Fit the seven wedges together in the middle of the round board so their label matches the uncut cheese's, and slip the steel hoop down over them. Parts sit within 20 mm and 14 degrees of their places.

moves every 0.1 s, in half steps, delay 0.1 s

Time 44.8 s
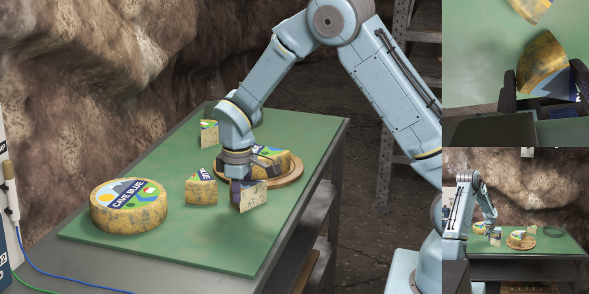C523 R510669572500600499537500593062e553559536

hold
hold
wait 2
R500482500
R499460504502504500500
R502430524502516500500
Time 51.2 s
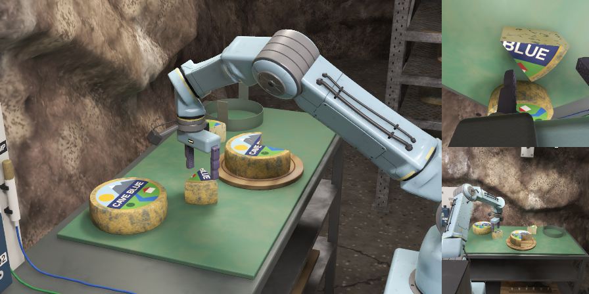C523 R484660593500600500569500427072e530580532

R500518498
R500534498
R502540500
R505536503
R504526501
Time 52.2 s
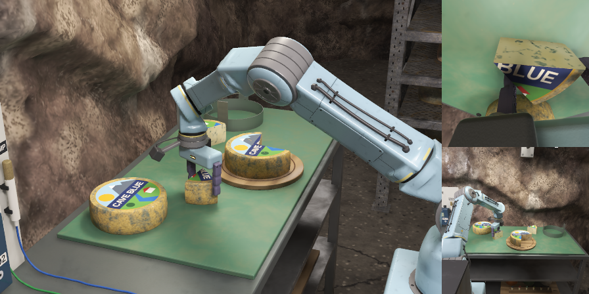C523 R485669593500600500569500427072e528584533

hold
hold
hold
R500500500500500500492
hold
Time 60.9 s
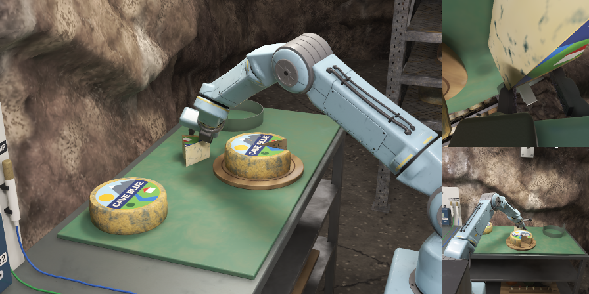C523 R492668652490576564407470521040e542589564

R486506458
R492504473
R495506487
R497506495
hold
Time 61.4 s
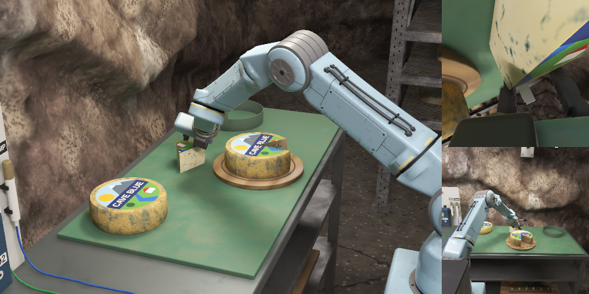C523 R489668644490576564407470521040e538586557

hold
R500486502
R501468506
R504450507498500500500
R502452501496504501532
R496470493489510505500
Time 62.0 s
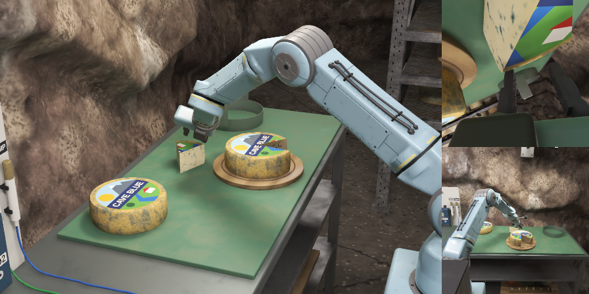C523 R489662645490577563407470521040e541583558

R492490483478518509500
R493502481468528514500
R490504474462534515500
R489504470460538514500
R489504470459540510500
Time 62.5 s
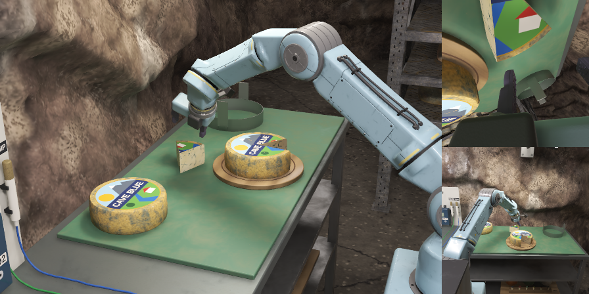C523 R488658640493588546417469547072e545583563

R489504470459542508500
R489504470460542505500
R491500471463540501500
R492500473467536498500
R493504481477526497500
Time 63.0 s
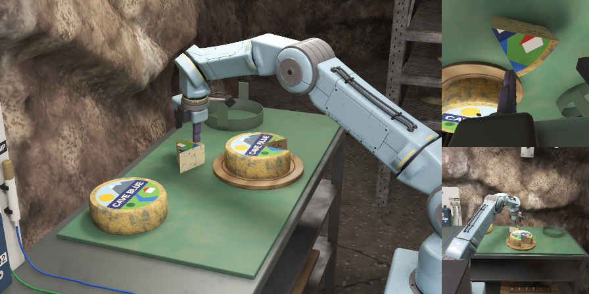C523 R485659632498599512445489583072e543594569

R495504489485516499500
R499502494494508499500
hold
hold
R500500500500500500500
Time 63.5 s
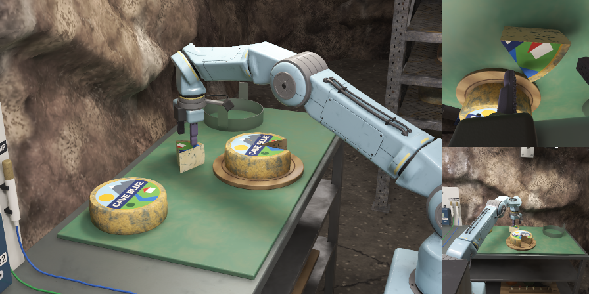C523 R484660629500600500457500590072e541600571

R500502500
R500518502
R500534502500502500500
R498540500
R494536499
R494528499
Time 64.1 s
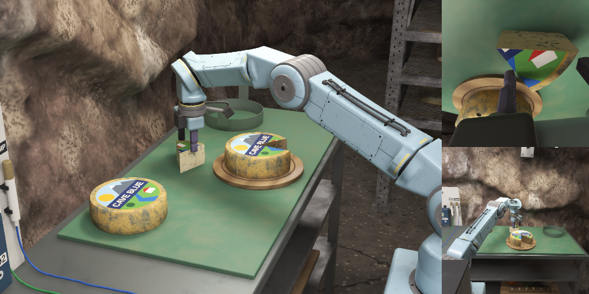C523 R484665629500600500458500591072e541602572

R496516501
R500506500500500500490
hold
hold
R500500500
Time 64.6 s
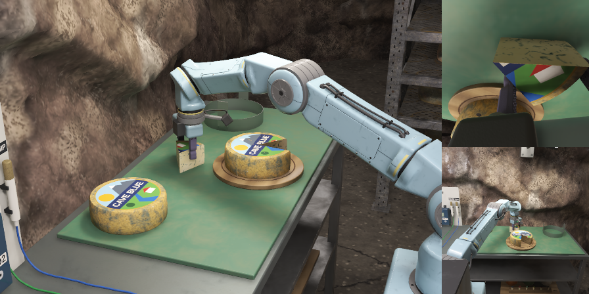C523 R483670629500600500458500591068e540604572

hold
R500500500500500500492
hold
hold
R500482500
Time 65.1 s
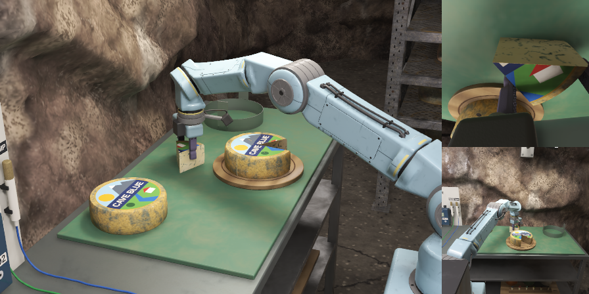C523 R483670629500600500458500591067e540604572

R500458500
R502428501500502500500
R510410500500506500500
R532424496500520500500
R556450495500534500500
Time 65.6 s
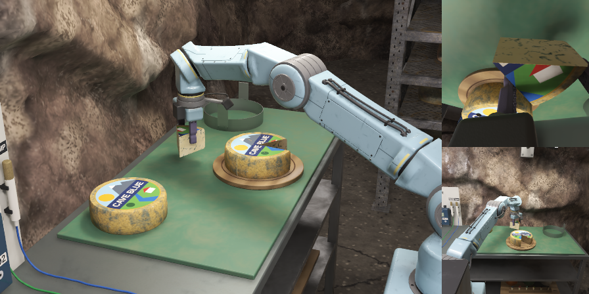C523 R484656629500600500460500592067e541600571

R577478494500546500500
R589492493500554500500
R597498493500562500500
R605498491500566498500e542432467
R611498492500568498500
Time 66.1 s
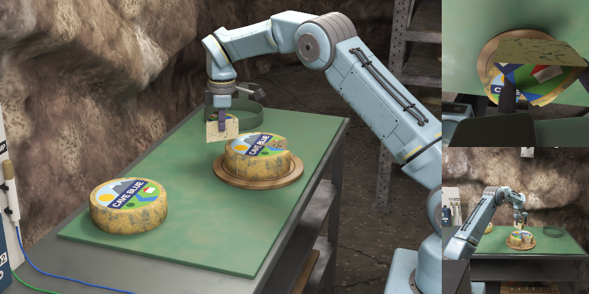C523 R505650627499600500504500600067e554577565

R609498490500568500500
R603498492500564498500
R595498492500560498500
R573500495501546498500
R549500497500530498500
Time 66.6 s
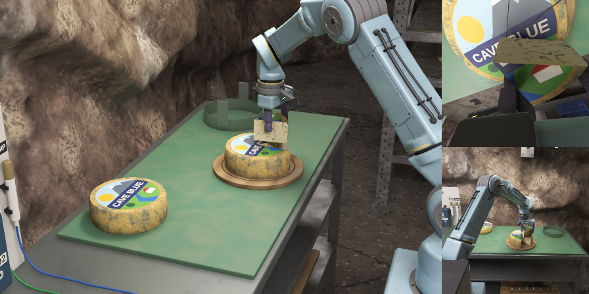C523 R534650625499600500562501578067e565563558

R520500499500514498500
R508498500
hold
hold
R498514500
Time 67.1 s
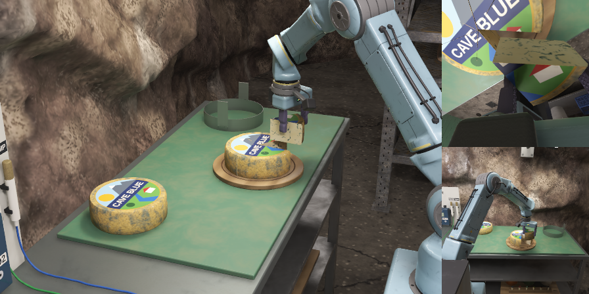C523 R540650624500600500573500568067e567561556

R496530501
R498548500
R500554498
R500550500
R499538502
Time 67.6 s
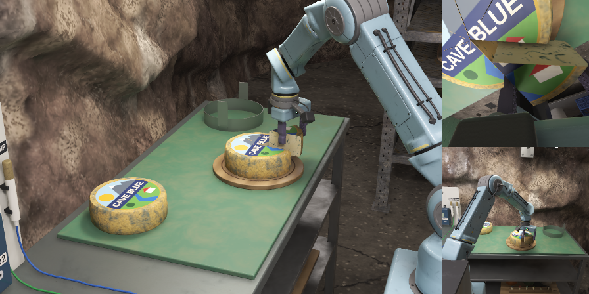C523 R540659624500600500573500569067e564564560

R498526500
R496516501
hold
R498504500500500500510
hold
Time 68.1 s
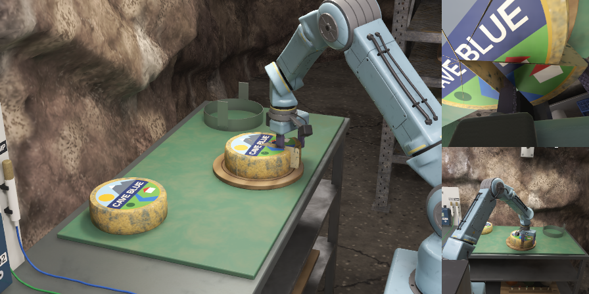C523 R539666625500600500573500569067e562567562

hold
hold
hold
hold
hold
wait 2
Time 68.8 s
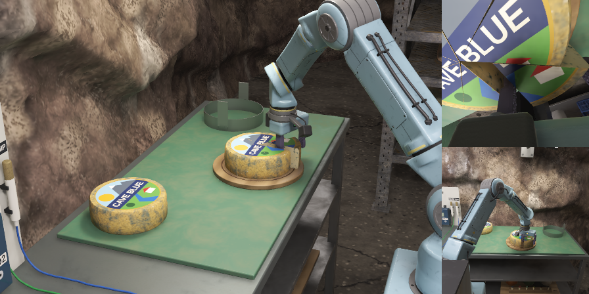C523 R539666625500600500573500569072e562567562

hold
R501482498
R501464496
R501458496
R500464498500498500500
R506480501500490500500
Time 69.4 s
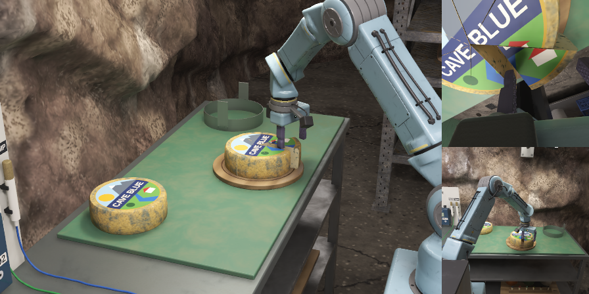C523 R539659624500600500573500569072e564564560

R515494503500478500464
R530500503500456500500
R542500504500436502500
R550500504500428502500
R551500506500426500500
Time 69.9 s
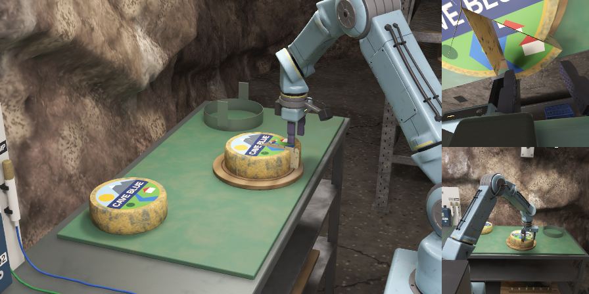C523 R547658625500600500541500591045e570561561

R540500505500438500500
R528504504500458500500
R515520501500478500500
R506538501500492500500
R500544500
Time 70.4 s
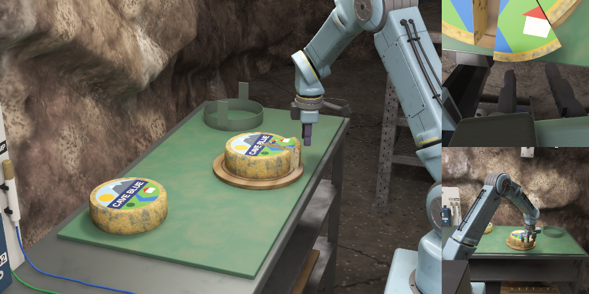C523 R555660625500600500501500600036e579560564

R498536499
R493520498
R488508495
R482500492
R477500491500498500500
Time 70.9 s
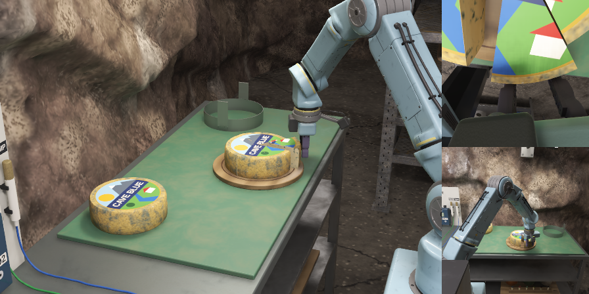C523 R553667625500600500500500600036e577563567

R477500491
R480502493
R482500494
R486500495
hold
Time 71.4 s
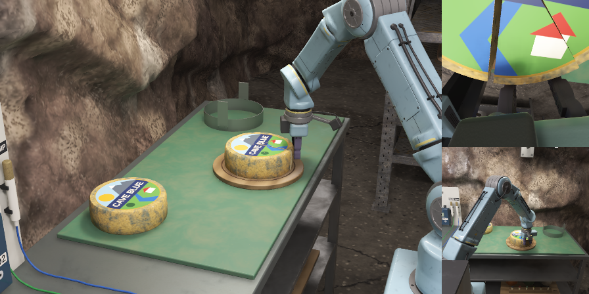C523 R548667623500600500500500600036e574563566

hold
hold
R502482501
R506462501
R506450499
R502450501500498500500
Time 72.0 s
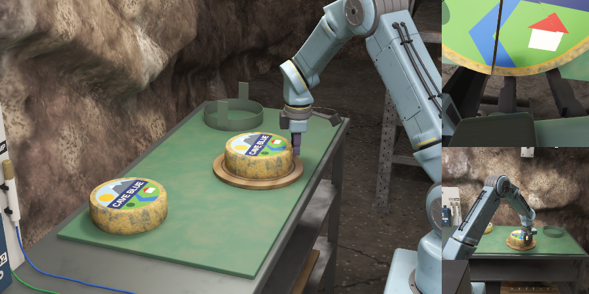C523 R548663623500600500499500600036e575561564

R495468515504494501500
R490488535509486504464
R482500564518472506500
R474500590527460508500
R468500608534454506500
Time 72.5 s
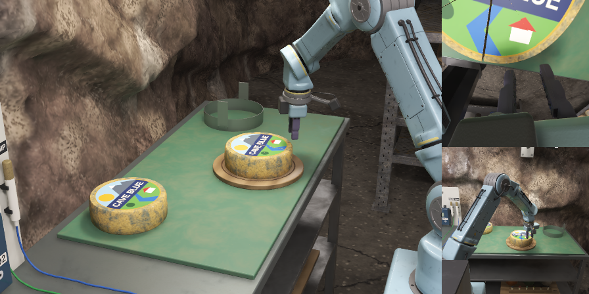C523 R546656630497600507488492599024e577561564

R466500617538450505500
R463500622542448502500
R466498625543450498500
R463498622544452496500
R465496621546452493500
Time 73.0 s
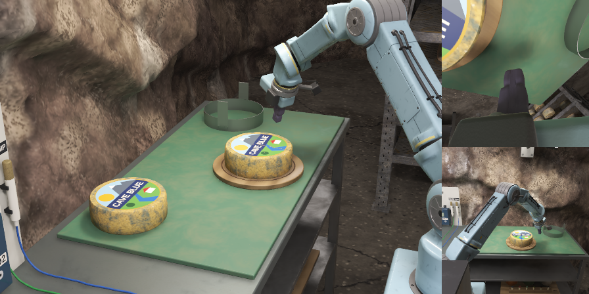C523 R538655662485592537446461575000e578572577

R464496624549454488500
R465498621548458486500
R467510613546462485500
R471520604544466485500
R477530575534476488500
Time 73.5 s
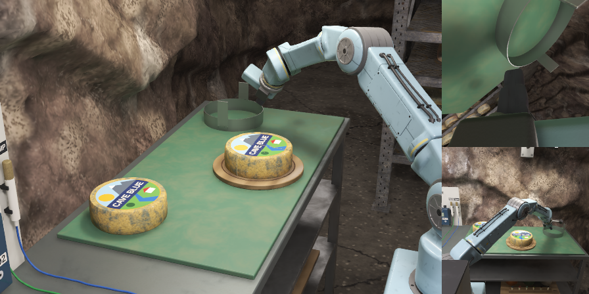C523 R529655694474573563419448527000e577593592

R486530544521486493500
R493518520510492498500
R498508507504498499500
hold
hold
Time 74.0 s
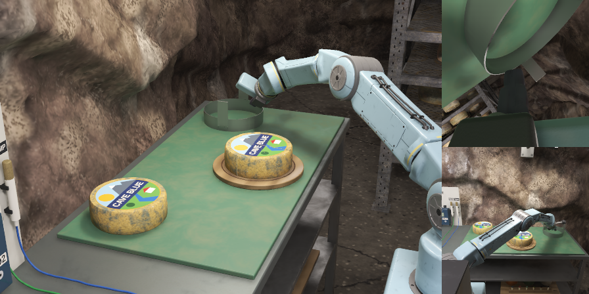C523 R526661705470563571414450508000e576608598

R503514497
R507526494
R505528495
R501524498
R500518500
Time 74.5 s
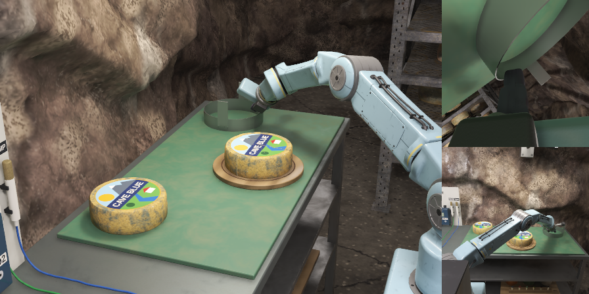C523 R526665704470563571414450508000e576608598

R500510500
R507502494498500500500
R513502487496500499500
R526502479491500496500
R538506470486500493500
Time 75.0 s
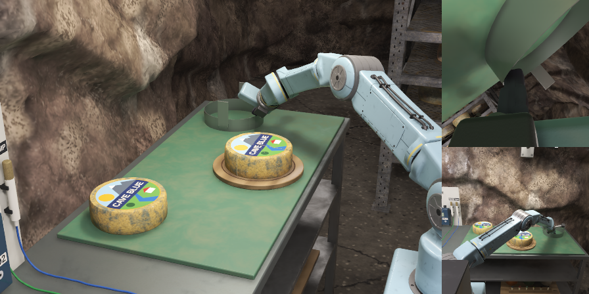C523 R527667703470564571414450508000e576607598

R550506461479500491500
R559508455475500490500e535452492
R564510450473500490500
R568510447472500488500
R571510444472500488500
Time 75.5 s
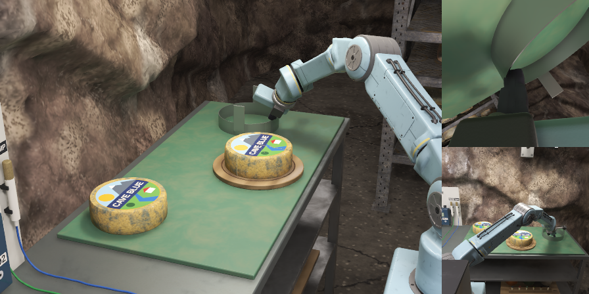C523 R540668693475578558410459516000e584595596

R571510444472500488500
R571508444472500488500
R569510444472500488500
R568508447472500488500
R566508449474500488500
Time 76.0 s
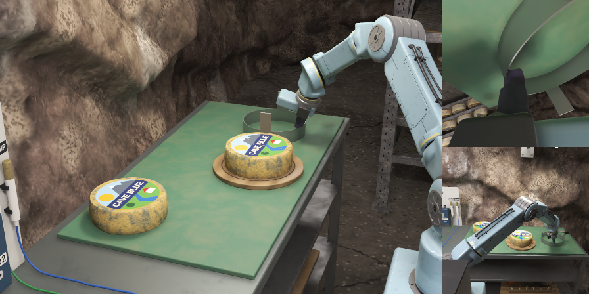C523 R558669678484592537406474524000e595585592

R557508455477500491500
R547506464482500492500
R531504476488500495500
R521504485493500496500
R513504493
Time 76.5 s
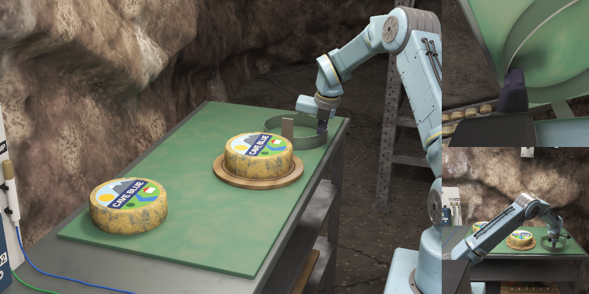C523 R570670667491598520405486527000e601581590

hold
hold
hold
R501484504
R499460506
